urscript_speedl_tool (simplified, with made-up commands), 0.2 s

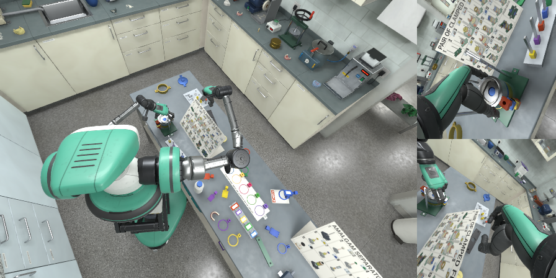R 85 897 711, -1 100 0, -46 -1 89, 18, tips 17 24 106, 17 70 107, 6 44 74, -10 40 66, -22 39 60. L -188 1113 720, -1 99 15, -100 0 -3, 92, tips 15 7 124, 23 -98 127, 7 -102 126, -10 -41 61, -22 -40 55. Base. Camera 1214, 9 88 46, 99 -10 0

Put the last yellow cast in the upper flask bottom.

right: speedl(in_tool([-0.038, -0.059, 0.118, 0.01, 0.17, -0.11]), a=5)
right: rq_move(197)
right: set_thumb([0.000, 0.000, 0.000])
right: set_index([0.000, 0.000, 0.000])
right: set_middle([0.000, 0.000, 0.000])
right: set_ring([0.000, 0.000, 0.000])
right: set_little([0.000, 0.000, 0.000])
left: speedl(in_tool([-0.014, 0.075, -0.117, -0.03, 0.00, -0.22]), a=5)
left: rq_move(6)
left: set_thumb([0.000, 0.000, 0.000])
left: set_index([0.001, -0.008, -0.002])
left: set_middle([0.000, 0.000, 0.000])
left: set_ring([0.000, 0.000, 0.000])
left: set_little([0.003, -0.002, 0.005])
set_base([0.000, 0.000, 0.00])
